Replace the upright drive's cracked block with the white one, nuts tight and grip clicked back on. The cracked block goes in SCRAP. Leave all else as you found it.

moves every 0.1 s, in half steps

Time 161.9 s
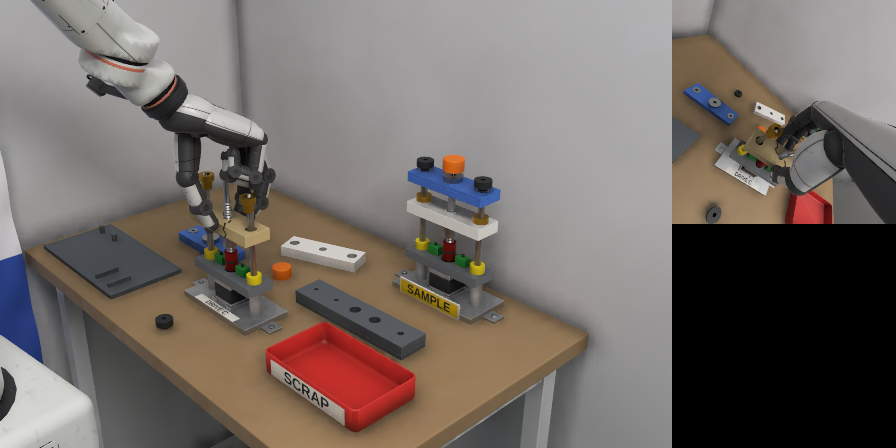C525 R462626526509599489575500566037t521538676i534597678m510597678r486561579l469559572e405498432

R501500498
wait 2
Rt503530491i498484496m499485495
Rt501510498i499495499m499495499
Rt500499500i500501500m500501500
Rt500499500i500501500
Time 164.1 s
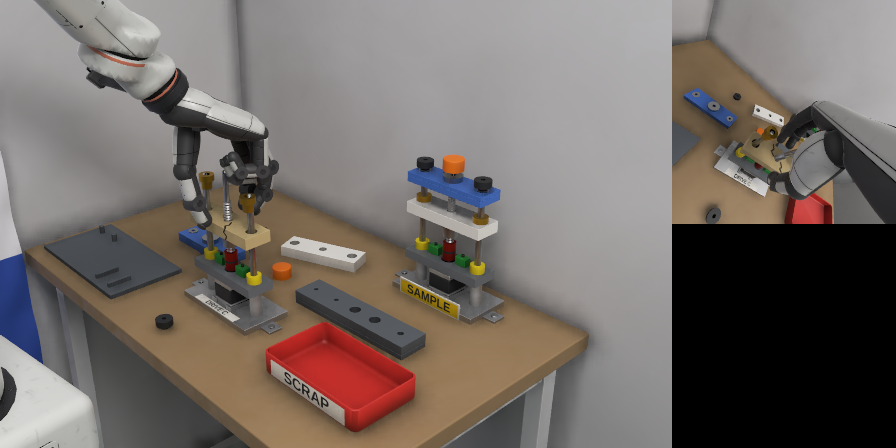C525 R463621526508599491575500566056t521527676i534604678m509604678r486557594l470556585e404497430

R502422497504500505500t500512500i500487500m500488500
R501420498504500505500t500511500i500494500m500494500
R495432504504500505500t500503500i500495500m500495500
R483450518504500505500t500503500m500497500
R471466532504500505500t501503499i499496499m500497499
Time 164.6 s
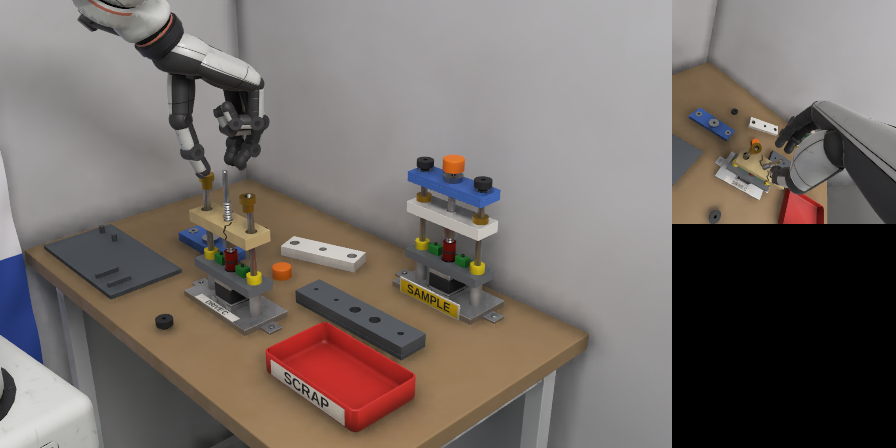C525 R460604529504600496575499566034t521538677i534593678m509593678r486557594l470556585e400497419

R466478541504498505500t502517496i499490498m500492497r500501497l500500497
R465488538504498505500t500501500i500498500m500499500r499500500l500499500
R477502524504500505500t501510498i500495499m500495499r500500498l500500498
R490516510504500505500t499492502i500505501m500504502r500500502l500500502
R499514502r500500501
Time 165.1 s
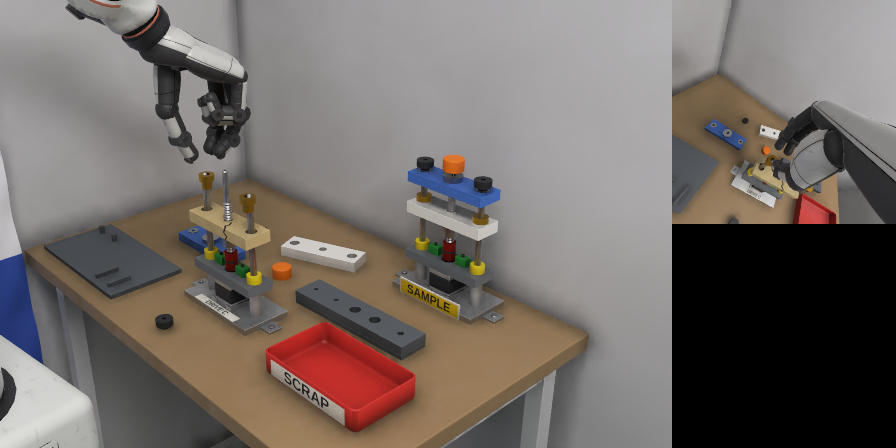C525 R454604537501600499575500567023t522546675i533589677m509590677r486557593l469555584e401497422

hold
hold
hold
R501520498
R501538498
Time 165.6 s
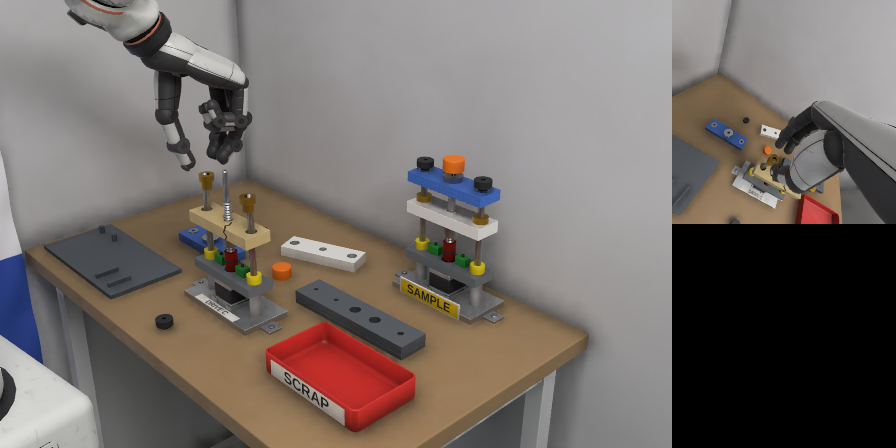C525 R454607537500600500575500567030t521541676i533592678m509593678r486557594l469555585e401497423

R502540497
R501528498
R499514497
R499504497
hold
Rt500503500i500497500m500497500
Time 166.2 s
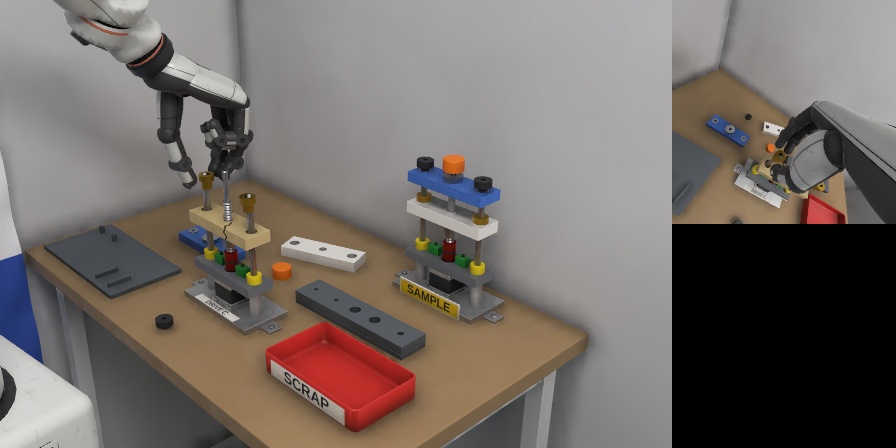C525 R454612537500600500575500567030t521541676i533592678m509593678r486557594l469555585e402497426

Rt500508500i500492500m500491500
Rt500509500i501491500
Rt500504499i500498499m500498499r500500499l501500499
Rt501508498i499497499m500497498r500500496l501501496
Rt501513496i499495498m500495497
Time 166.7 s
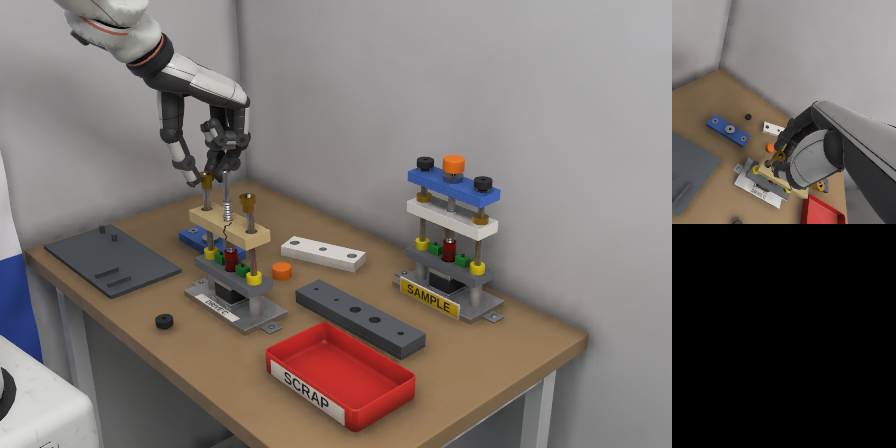C525 R454612537501600500575500567016t522548676i533586678m509586677r486557592l470556583e402497426

Ri499493498r500500496l501501496
Rt501512497i499493498m499494498r500500496l501501496
Rr500500496
Rr500501496l500501497
Ri499493498m500495498r500501496l500501497
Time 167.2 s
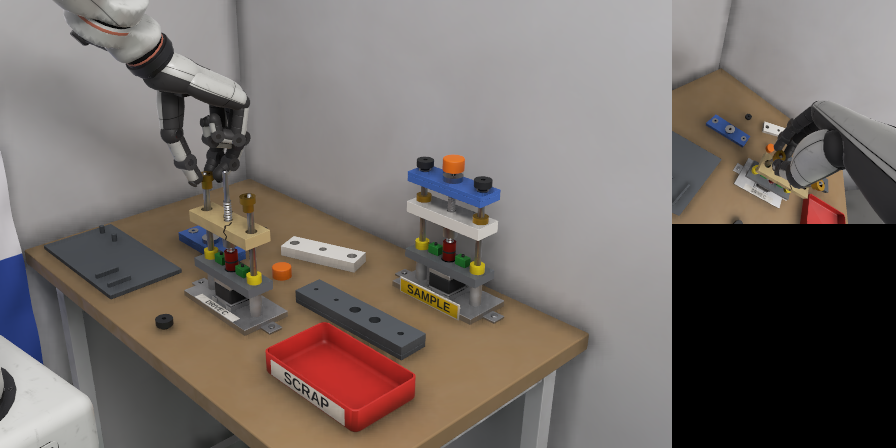C525 R454612537501600500575500567013t521550676i534585678m508583677r486557586l470557577e402497426

Rt502512497r500501496l500501497
hold
R503498499r500501497l500501497
hold
Ri498493498r499502498
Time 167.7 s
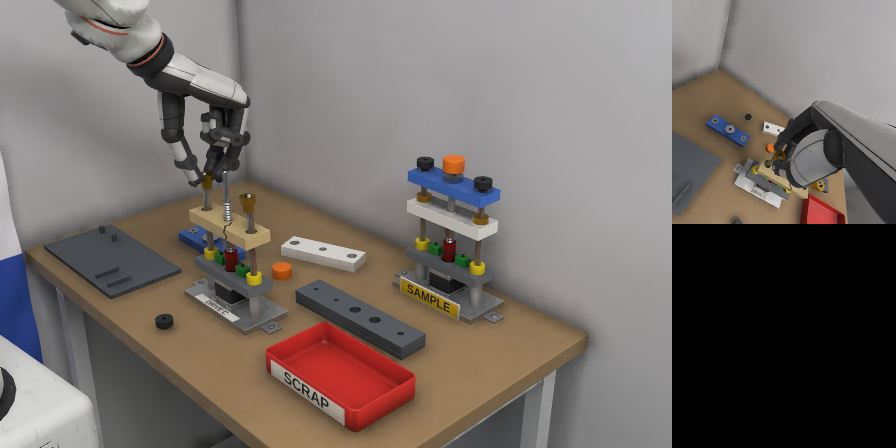C525 R454612537500600500575500567012t521550676i534584678m508583677r486558581l469559573e402497427

hold
hold
R503492499t502513496r500502499
R503484499
R503472499
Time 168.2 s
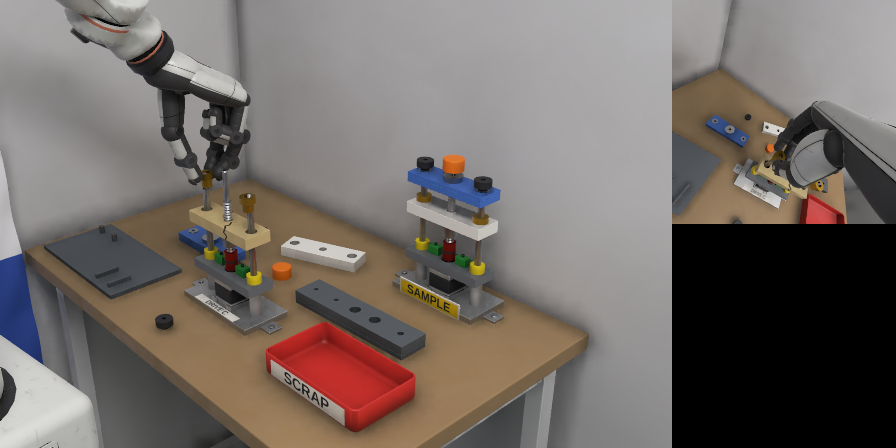C525 R454611537500600500575500567012t521550676i533584678m508583677r486561580l469559572e402497426

R503462499
R503462499
R500468500
R500480500
hold
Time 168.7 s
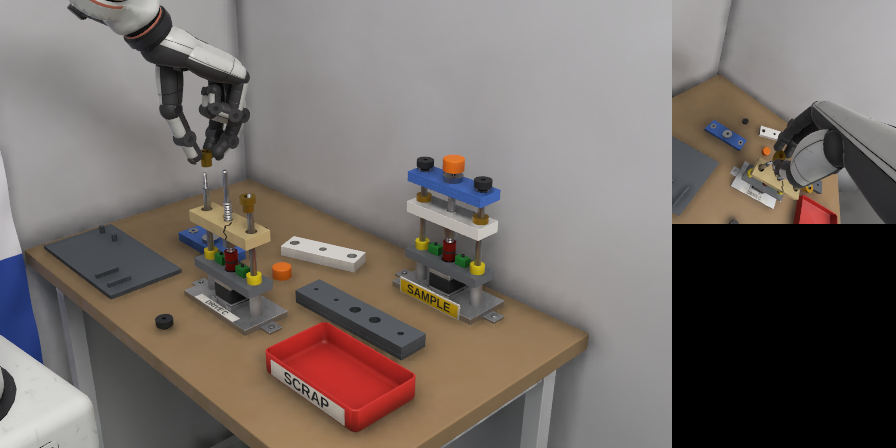C525 R454603537501600500575500567012t521550676i533584678m508583677r486561579l469559572e401497422

hold
hold
R501484498
R505474503
R516482516500496500500
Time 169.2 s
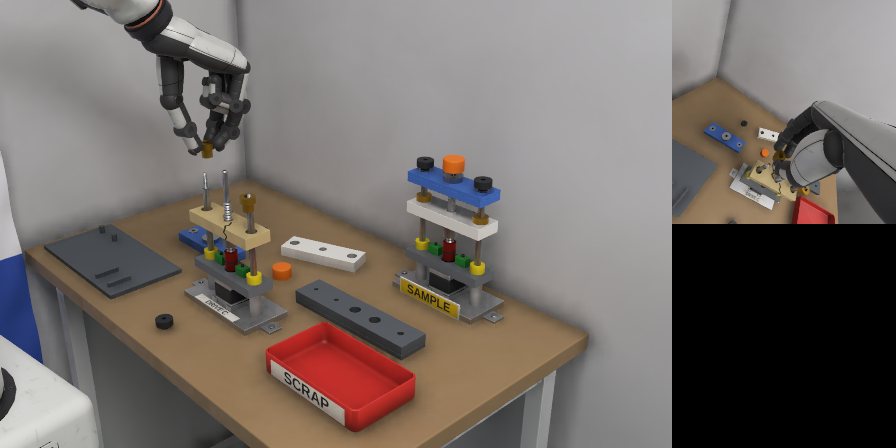C525 R455600538501600500574499567012t521550676i533584678m508583677r486561579l469559572e400497422

R529504530500492500500
R544522549500490500500
R556536563500486500500
R561554568502484501500
R560566565503482499500
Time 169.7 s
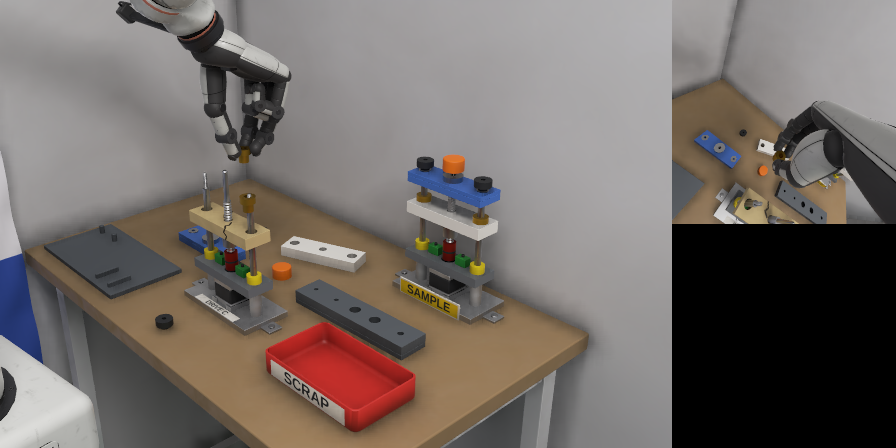C525 R468609553499600498565501576012t521550676i533584678m508583677r486561579l469559572e409499439

R553580557503482499500
R546590549503484499500
R543596542505484498500
R541596541505484498500
R539590537504484497500
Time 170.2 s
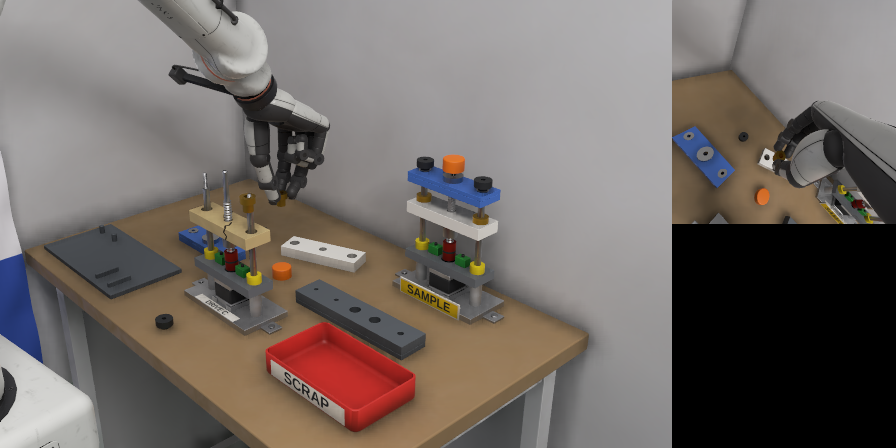C525 R480635567499600498552502585012t521550676i533584678m508583677r486561579l469559572e423511461

R532580534504486497500
R521564521
R510546508
R502520501503498499500
R499506497503498499500
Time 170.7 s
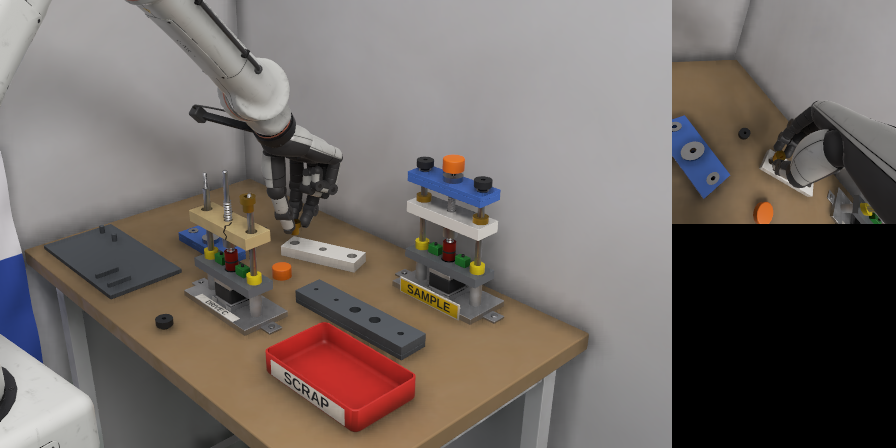C525 R484648571500600499547501588012t521550676i533584678m508583677r486561579l469559572e431520470

hold
hold
Rt504512496i498492497m500496499
hold
R498496499
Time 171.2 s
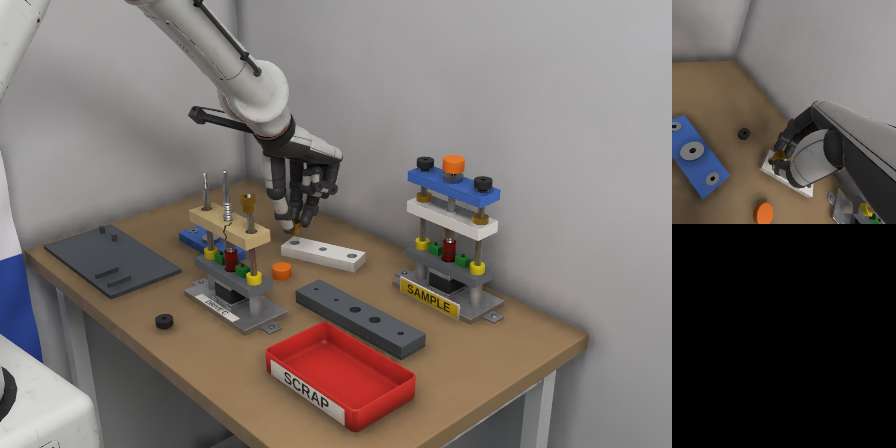C525 R484648571500600500547500588012t522550676i533585678m508583677r486561579l469559572e431520470

R497496498
hold
hold
hold
R499502497497500496500
R499504497494500490500
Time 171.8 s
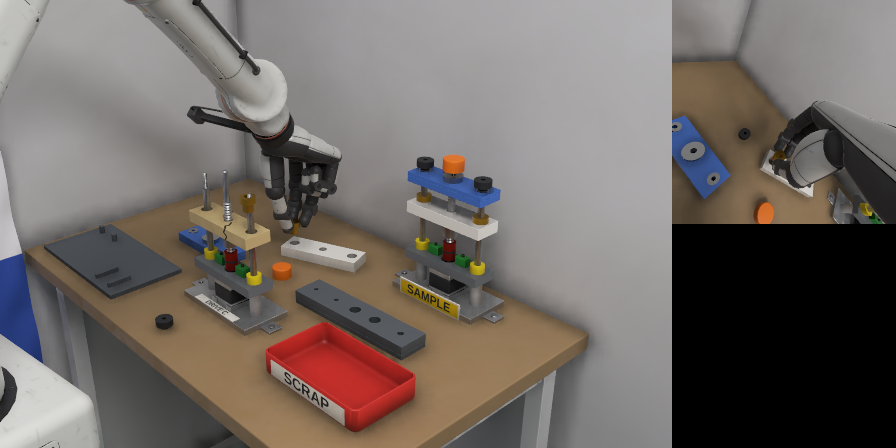C525 R484648571501600499547500588012t522550676i533585678m508583677r486561579l469559572e430520470

R497506498493500487500
R497506498495500488500t501512496
R497506501494500490500
R497506501492500486500
R498506499491500483500
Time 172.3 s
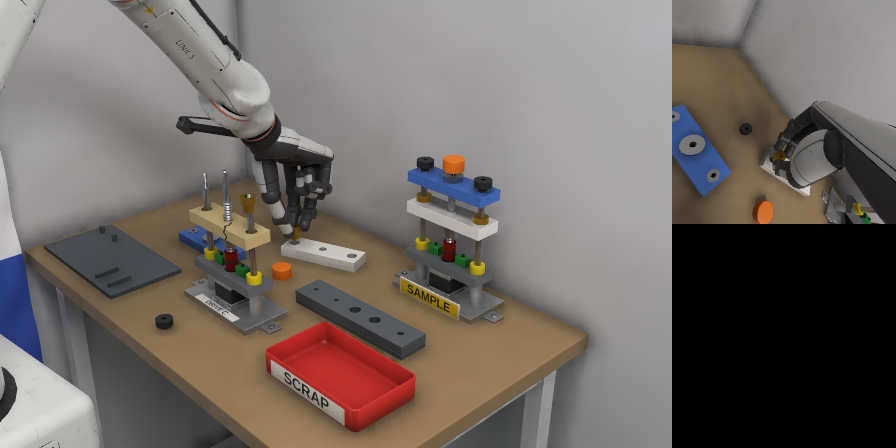C525 R483650571511599494547500588012t521550676i533585678m508583677r486561579l469559572e427520473

R496508500493500484500
R497508501495500488500
R498508499
R501506498499500497500
R502506497
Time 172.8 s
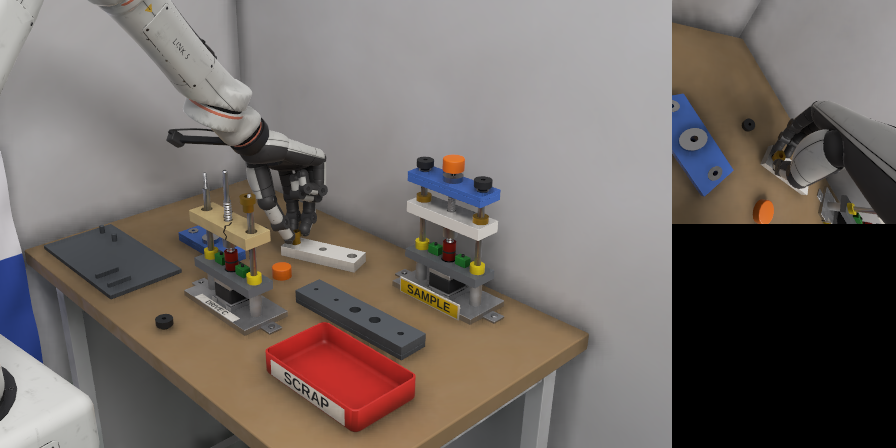C525 R483652571521597489548500588012t521550675i533584678m508583677r486561579l469559572e426522475

hold
R500504496
hold
hold
hold
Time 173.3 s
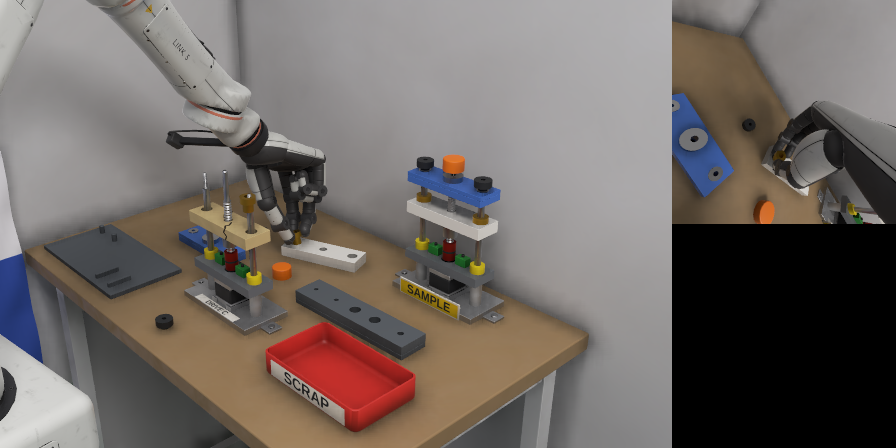C525 R483653571521597489548500588012t521550675i533584678m508583677r486561579l469559572e426522476

R500500496
R499498497
R497498498
R496498500
R493498501502500501500
